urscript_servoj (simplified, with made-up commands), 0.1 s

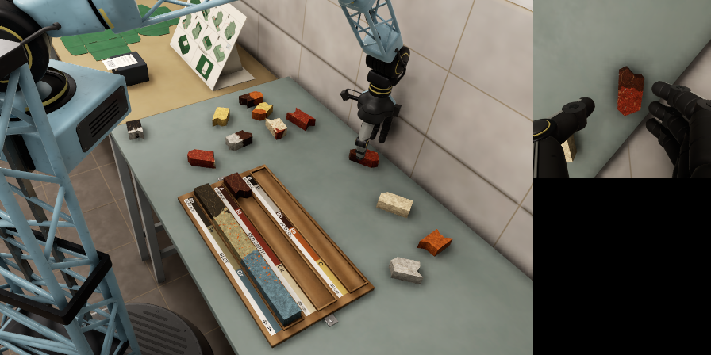R joints 55 73 21 71 -31 40 -15, 651 -554 81, 2 -1 -100, 98 -18 2, 77, tips 0 -51 176, 30 49 179, 0 49 178, -30 49 178. Torso joints 780. Base. Camera -418 -575 889, 70 21 -69, 33 -94 4
servoj([0.9634, 1.2694, 0.3638, 1.2442, -0.5381, 0.6978, -0.2533])
rq_move(127)
set_thumb([0.000, -0.051, 0.176])
set_index([0.030, 0.049, 0.179])
set_middle([0.000, 0.049, 0.178])
set_ring([-0.030, 0.049, 0.178])
set_torso([0.780])
set_base([0.000, 0.000, 0.0000])

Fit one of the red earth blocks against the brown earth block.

servoj([0.9625, 1.2732, 0.3629, 1.2412, -0.5382, 0.6968, -0.2535])
set_base([0.000, 0.000, -0.0001])
